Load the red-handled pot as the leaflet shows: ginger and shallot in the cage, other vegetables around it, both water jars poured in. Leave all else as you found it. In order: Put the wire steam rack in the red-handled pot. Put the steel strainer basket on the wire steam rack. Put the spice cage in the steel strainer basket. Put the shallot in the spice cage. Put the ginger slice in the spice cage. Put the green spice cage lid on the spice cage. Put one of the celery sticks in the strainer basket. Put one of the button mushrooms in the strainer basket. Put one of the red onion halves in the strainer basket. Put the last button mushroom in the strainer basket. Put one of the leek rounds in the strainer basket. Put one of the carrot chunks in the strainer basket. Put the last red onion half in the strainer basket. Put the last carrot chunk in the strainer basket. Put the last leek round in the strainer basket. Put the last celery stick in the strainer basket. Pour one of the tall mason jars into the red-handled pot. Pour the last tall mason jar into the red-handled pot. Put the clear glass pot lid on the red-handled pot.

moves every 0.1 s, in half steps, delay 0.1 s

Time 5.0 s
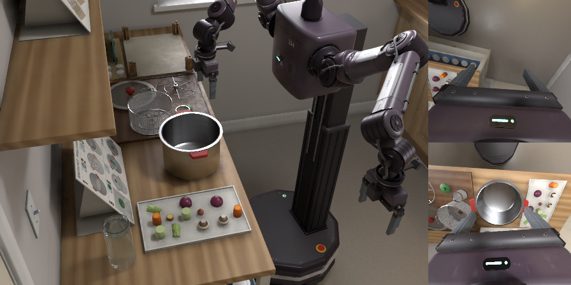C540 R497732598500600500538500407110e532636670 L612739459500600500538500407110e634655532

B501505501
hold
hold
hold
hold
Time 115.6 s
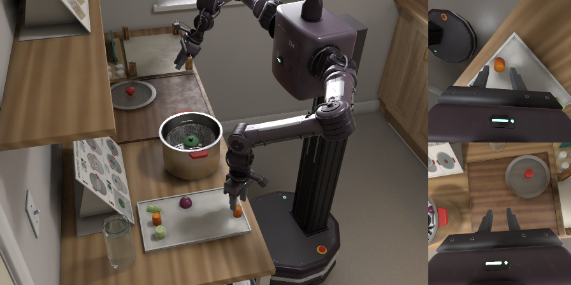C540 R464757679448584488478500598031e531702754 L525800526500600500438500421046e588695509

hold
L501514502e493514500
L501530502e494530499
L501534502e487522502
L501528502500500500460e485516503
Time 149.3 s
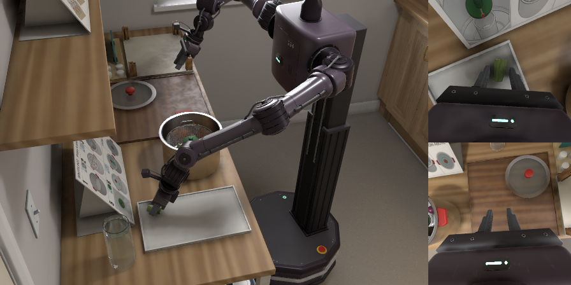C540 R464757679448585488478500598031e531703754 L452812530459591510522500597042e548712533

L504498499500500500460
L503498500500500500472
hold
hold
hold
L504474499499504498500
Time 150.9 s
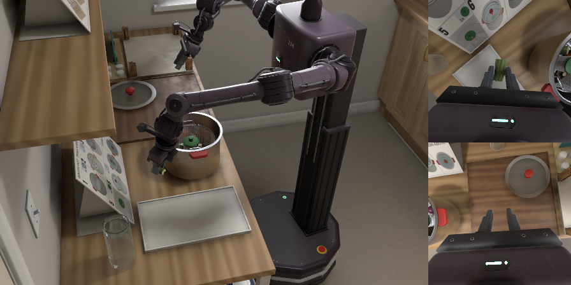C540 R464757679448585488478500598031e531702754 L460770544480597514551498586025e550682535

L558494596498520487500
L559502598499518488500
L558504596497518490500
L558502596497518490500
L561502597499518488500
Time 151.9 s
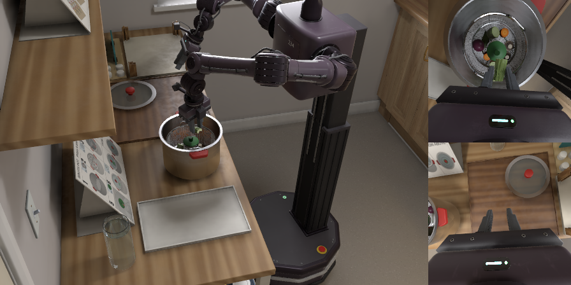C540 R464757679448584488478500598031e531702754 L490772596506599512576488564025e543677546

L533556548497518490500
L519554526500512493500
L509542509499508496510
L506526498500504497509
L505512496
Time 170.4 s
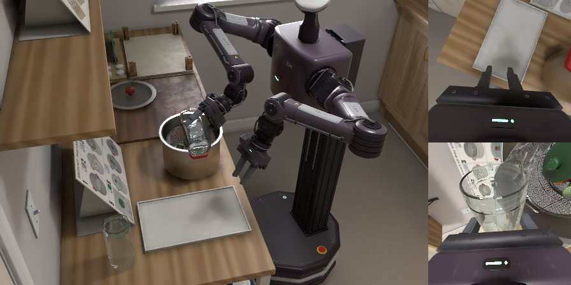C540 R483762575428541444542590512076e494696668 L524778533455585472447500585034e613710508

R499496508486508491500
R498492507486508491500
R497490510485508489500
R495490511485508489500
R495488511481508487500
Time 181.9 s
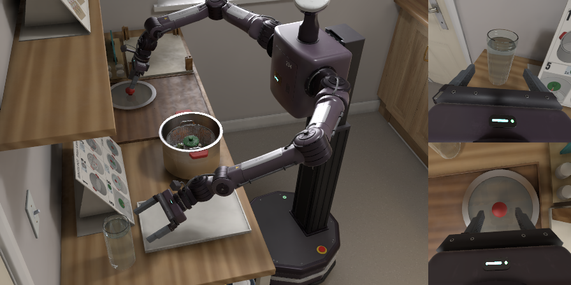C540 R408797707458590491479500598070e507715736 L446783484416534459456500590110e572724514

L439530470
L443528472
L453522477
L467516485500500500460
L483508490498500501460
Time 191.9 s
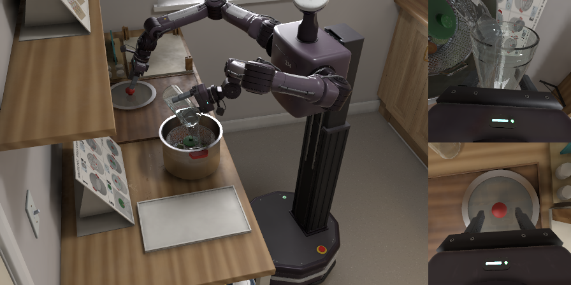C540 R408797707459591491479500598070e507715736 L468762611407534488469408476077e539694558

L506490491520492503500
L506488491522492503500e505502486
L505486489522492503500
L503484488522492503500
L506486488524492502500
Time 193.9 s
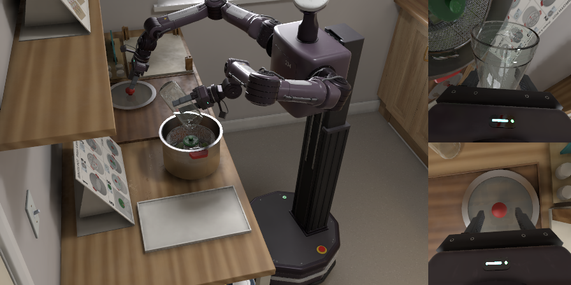C540 R408797707458591491479500598070e507715736 L469757606407534488479421443077e542697549

hold
L505496506483506497500
L506498515464514494500e495478531
L509496519452518495500e496472538
L509494519449518495500e498470541
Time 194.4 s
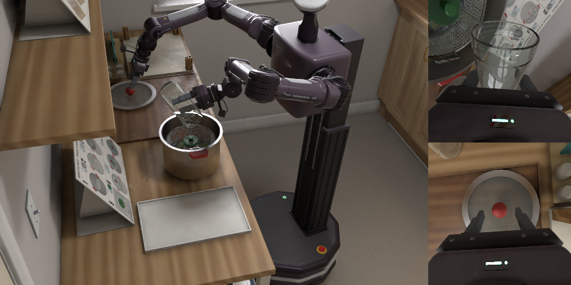C540 R408797706458591491479500598070e507715736 L469758608407535488473412460077e541693555

L507492517448518493500e506450552
L507486517448518493500e510448555
L506472515451518494500e514458537
L505462511455516493500e513474511
L501454492466510495500e517482485
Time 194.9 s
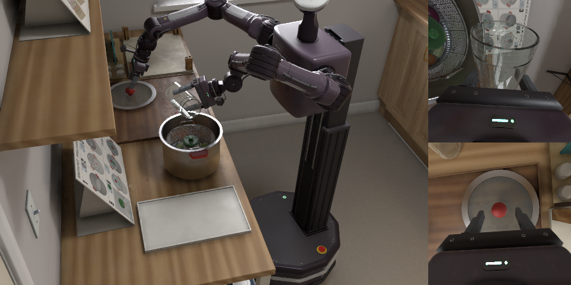C540 R408797707458591491479500598070e507715736 L470754613407535487464408512077e544681565

L495454469478504497500
L485466439479504495500
L477482415478504494500
L474498400481504494500e538496430
L475506397481504494500e538500437
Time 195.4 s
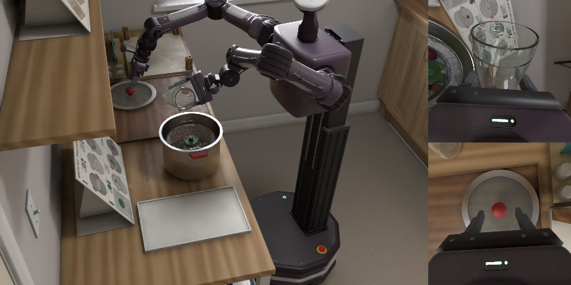C540 R408797707458591491479500598070e506715736 L465746599409537483459416535077e553678550

L475508397479502495500e538504443
L473510398479502495500e533506451
L473510398481504494500e530510453
L473510398481504494500e529530442
L475512397481504494500e526554431
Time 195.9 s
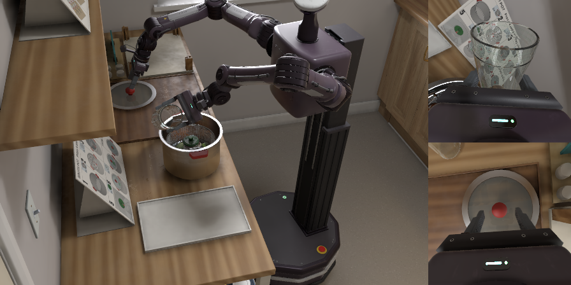C540 R408797707459591491479500598070e507715736 L457749571410539479456427552077e563681535

L475514397481502494500e525564432
L475512397480502497500e522564442
L473510398480504497500e522562452
L473510398479504495500e517552465
L474510400479504495500e511546475
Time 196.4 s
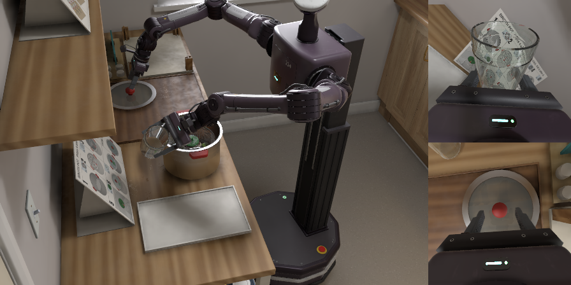C540 R408797706459591491479500598070e507715736 L448754542412539474454440566077e570696520

L474508400479504495500e503536483
L473510398481504494500e499534488
L472510401481504494500e489530495
L472510401479502495500e483530500
L472508401479502495500e478530504
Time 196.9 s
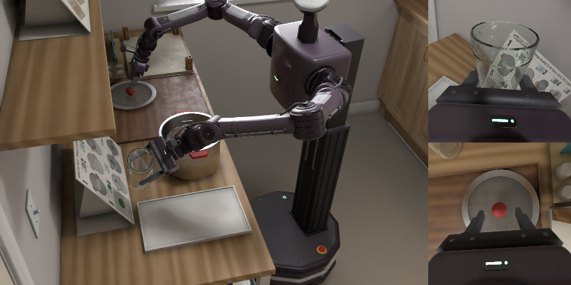C540 R408797706459591491479500598070e507715736 L440758514413539469453457577077e571705517

L474510403481504494500
L473512406481504494500e465530513
L474516410479504495500e462540516
L478522422480504497500
L481526437483504497500
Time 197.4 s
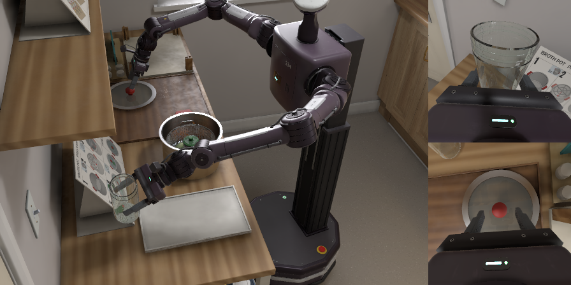C540 R408797706458590491479500598070e507715736 L432763487415537464454476585077e564714519

L484534455485502496500e457544526
L490544465484502495500e460552527
L496558481485502496500
R503498500 L499562496486502498500
L499556506488502497500
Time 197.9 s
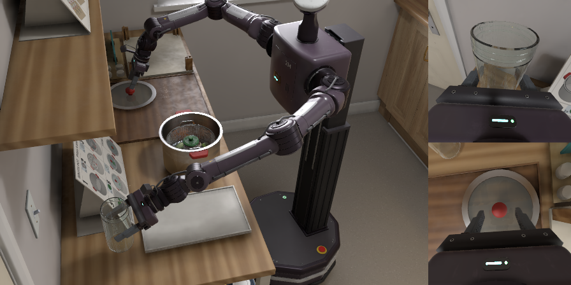C540 R408797706458591491479500598070e507715736 L428777475415535460455491589077e556725524

L502548506490502497500
L505538504494502499500
L505530504494500499500
L506524501
L505524504499500498533
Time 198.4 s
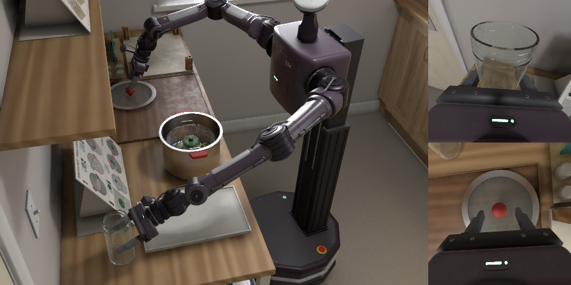C540 R408797707458591491479500598070e507715736 L428789476416534458456499590077e553733528

L506514501
L504506502
hold
L508504504500502500500
hold
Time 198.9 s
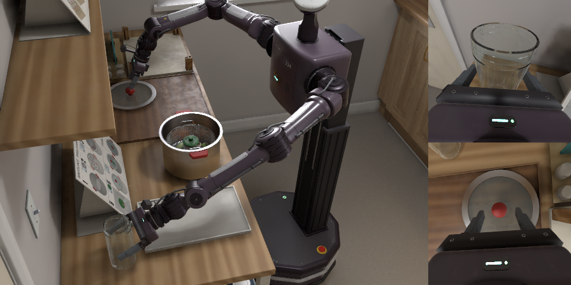C540 R408797707458590491479500598070e507715736 L428792476416534458456500590110e552736529

hold
L504498502
hold
hold
hold
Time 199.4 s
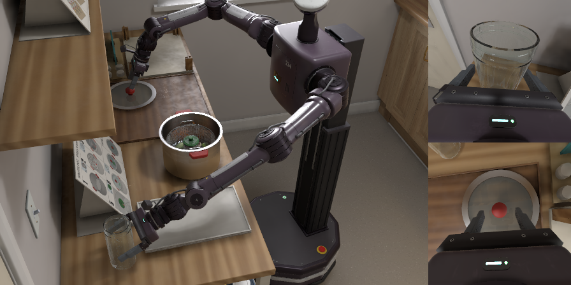C540 R408797707459591491479500598070e507715736 L428792476416534459456500590110e552736530

R499518498 L522488506
R495540496 L538474514e541468455
R494544495 L554456520
R495536494500500500460 L564448530
R498522497500500500460 L570448531
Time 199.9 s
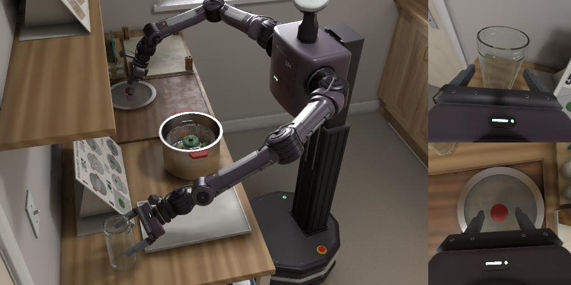C540 R406805706459591491479500598070e504718732 L436786480416534459456500590110e566725517

R500510500500500500460 L564452530
L549462523
R502500499500500500460 L533474515
R502498499501500502460 L518486507
R502498499501500502490
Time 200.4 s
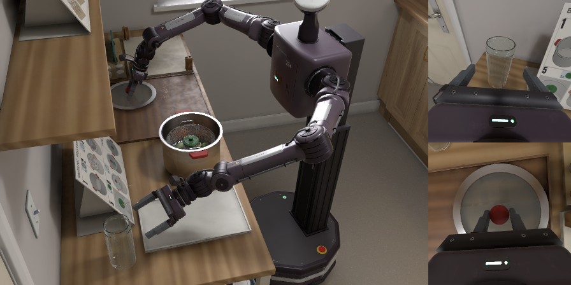C540 R406807706459591491479500598041e503719732 L449776487415534459456500590110e579719511

R502498499500500500490
R502498499501500502490
hold
hold
hold
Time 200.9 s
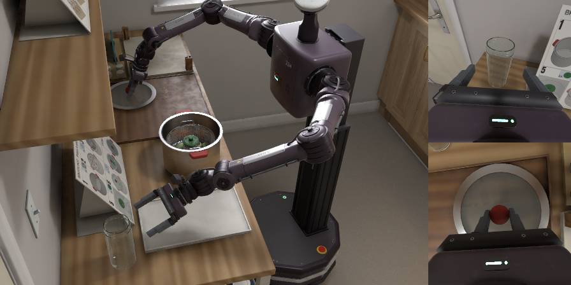C540 R406807706459591491479500598041e503719732 L449776487416534459456500590110e579719511

hold
hold
hold
L500498497
hold
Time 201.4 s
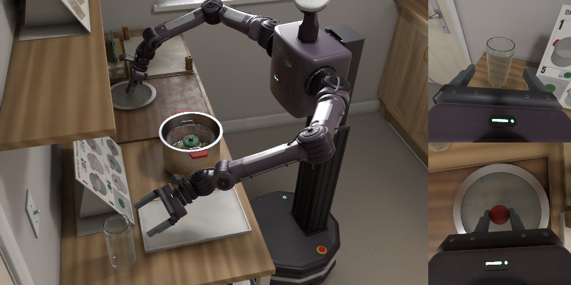C540 R406807706459591491479500598041e503719732 L449776486416534459456500590110e578719511

hold
hold
R503474500
R503448500
R502416499 L504498499
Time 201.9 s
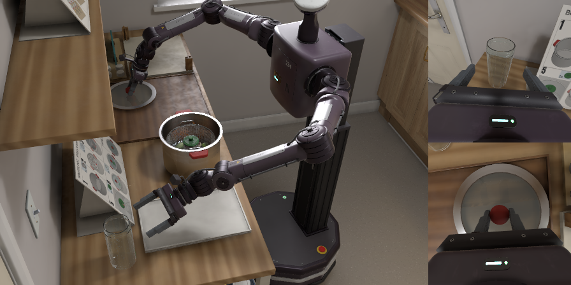C540 R405805706459591491479500598041e504717733 L449777486416534459456500590110e578719511

R505394496
R511386487
R516390478
R529402462e506466498
R542418442e505468496
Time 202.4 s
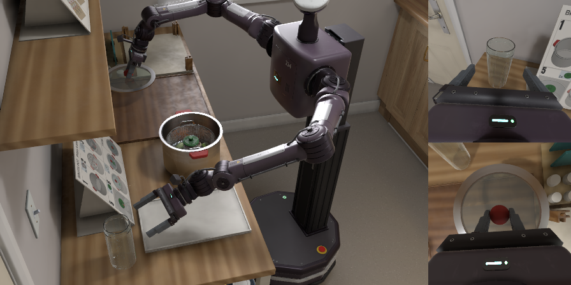C540 R408778703458591491479500598041e507709735 L449776486416534459456500590110e578719511

R552440425
R559462415
R564480411
R564490411
R564494408
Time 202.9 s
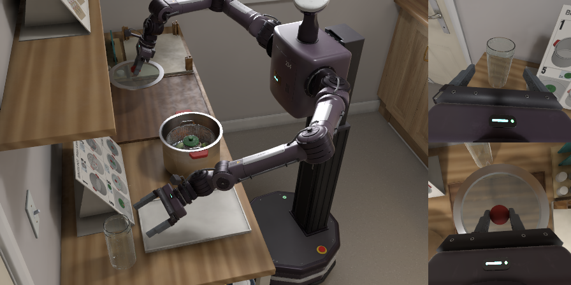C540 R422767682458590491479500598041e508706735 L449776486416534459456500590110e578719511

R564494408e482480471
R563494410e480474465
R564494411
R564496411
R564496411e477464445
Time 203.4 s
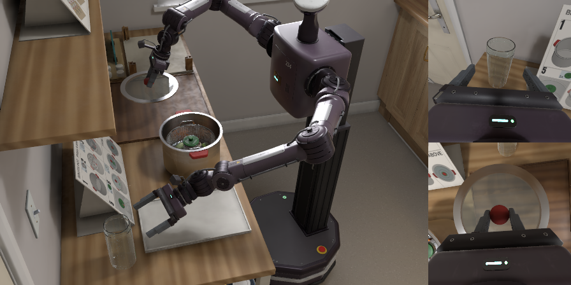C540 R439767657458590491479500598041e503701726 L449776486416534459456500590110e578719511

R564494411e480452435
R564494411e483450429
R564496411e485454422
R564496414e491452417
R564494414e494460413
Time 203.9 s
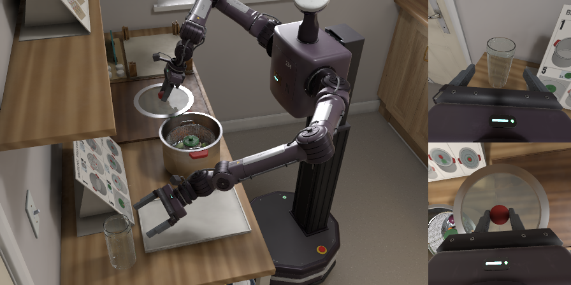C540 R456767632458591491479500598041e499687707 L449777486416534459456500590110e578719511

R564494414e500462408
R564496414e508464405
R561494414e508474405
R559494418e510484409
R555496425e524478413
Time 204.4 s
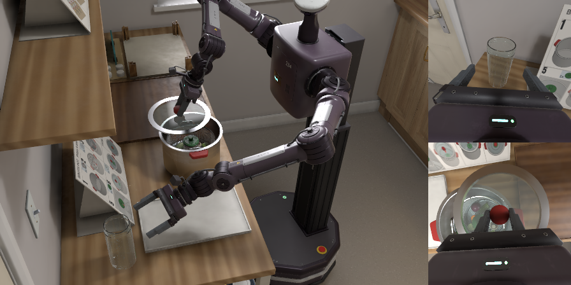C540 R473766608458591491479500598041e501679681 L449776486415534459456500590110e578719511

R545496443e525480432
R532494462e514492455
R515494484e503500478
R504496499e500502493
Re499502498
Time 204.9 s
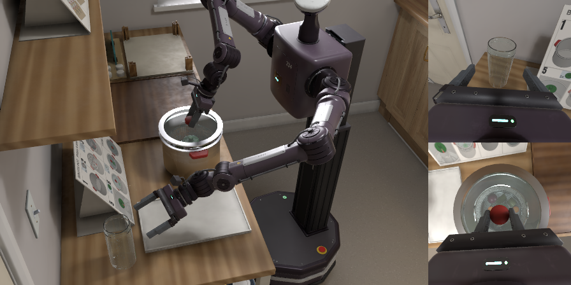C540 R481766595458591491479500598041e505676671 L449777486415534459456500590110e578719511

hold
hold
hold
hold
R501496504
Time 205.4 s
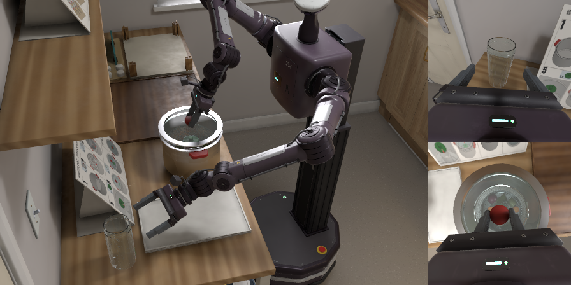C540 R481766595459591491479500598041e505676671 L449777486415534459456500590110e578719511

hold
hold
hold
R504510505
R505522506
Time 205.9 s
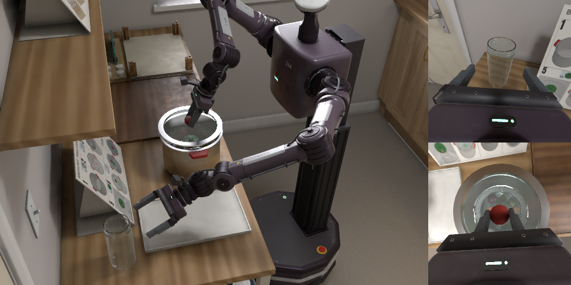C540 R481766596458591491479500598041e505676671 L449777486415534459456500590110e578719511

R502524506
R501518504500500500516
R502512503
R502506503
R504502505
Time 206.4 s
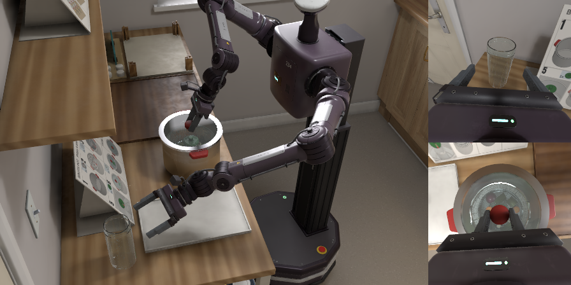C540 R481772596459591491479500598041e503679670 L449777486416534459456500590110e578719511

hold
R501500502500500500500
hold
hold
hold
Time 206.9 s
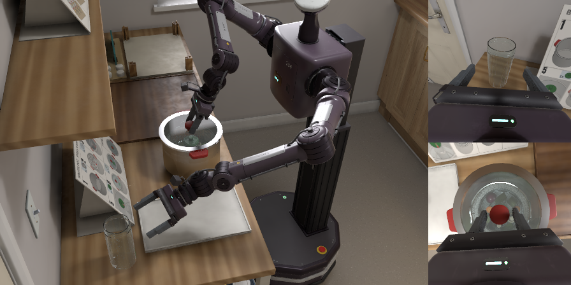C540 R481772596459591491479500598057e503679670 L449777486416534459456500590110e578719511

hold
hold
R502474503
R502448503
R503426508e522470516
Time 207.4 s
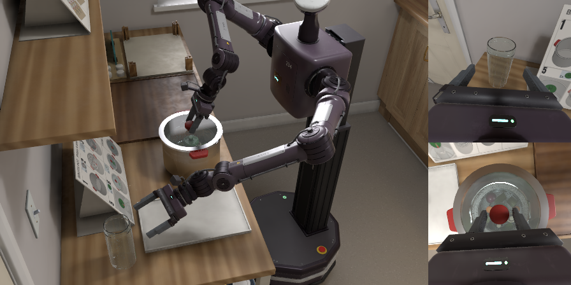C540 R481769596459591491479500598057e504677671 L449777486416534459456500590110e578719511

R505416514e535456521
R512428533e537452537
R521452556e525468554
R527474582e511486573
R532488598e506496587
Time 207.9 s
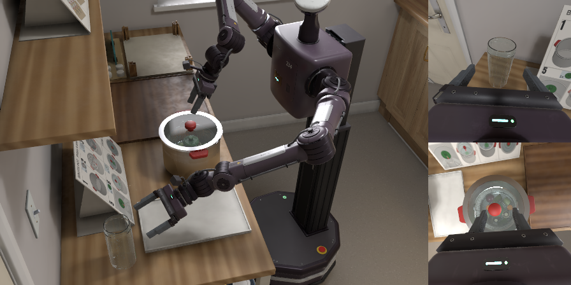C540 R485752605459591491479500598057e512667686 L449777486415534459456500590110e578719511

R533492600e508502589
R532494591e510506582
R526496570
R518496549
R510498525
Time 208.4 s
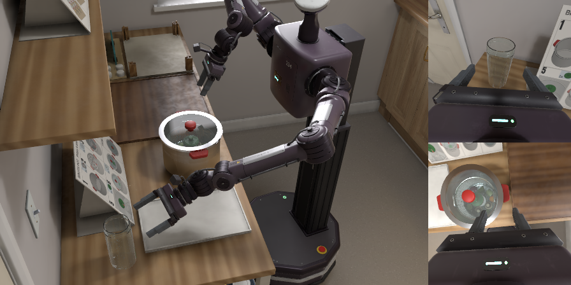C540 R492750628458590490479501598057e515668707 L449776486415534459456500590110e578719511

hold
R501500502
hold
hold
hold
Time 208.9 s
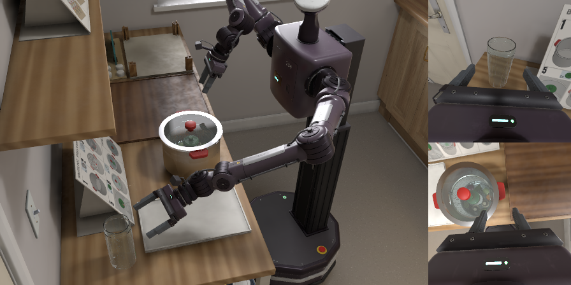C540 R493750629459591491479500598057e515668707 L449777486416534459456500590110e578719511

hold
R501500504
hold
hold
R502498503
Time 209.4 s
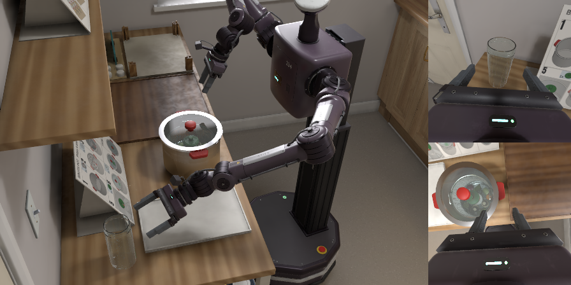C540 R493750629459591491479500598057e515669707 L449777486416534459456500590110e578719511

hold
hold
hold
hold
hold
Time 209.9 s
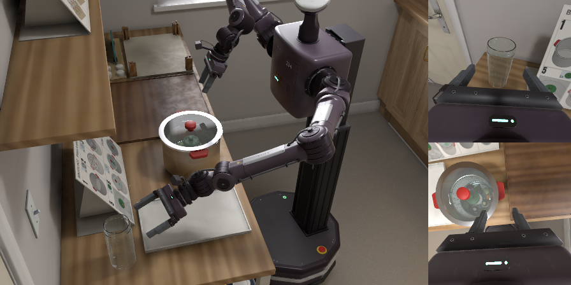C540 R493750629459591491479500598057e515668707 L449777486415534459456500590110e578719511

hold
hold
hold
hold
hold
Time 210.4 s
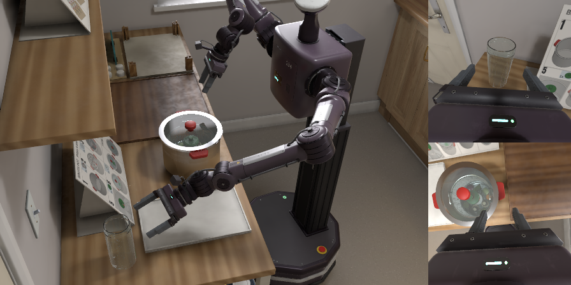C540 R493750629459591491479500598057e515668707 L449777486415534459456500590110e578719511

hold
hold
hold
hold
hold
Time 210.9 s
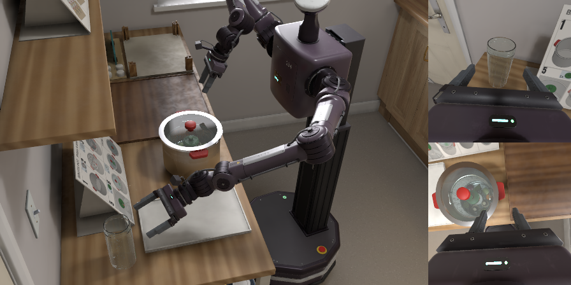C540 R493750629459591491479500598057e515668707 L449777486415534459456500590110e578719511

done
